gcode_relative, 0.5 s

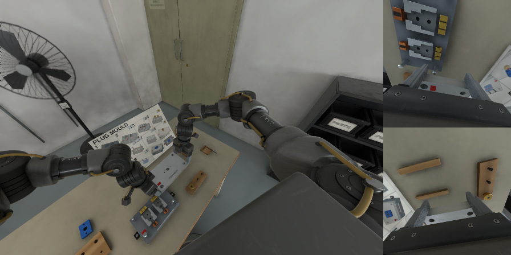R 519 -172 95, -8 18 -98, -91 -41 0, 88. L 433 21 93, 9 -18 -98, 91 41 1, 88. Base. Camera 125 -37 731, 64 -33 -69, -45 -89 0

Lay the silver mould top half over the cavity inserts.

T1 G91 G1 X-50.7 Y45.8 Z-1.1
T2 G91 G1 X-51.1 Y44.9 Z-0.5 A0.0 B0.0 C0.0 S88.3
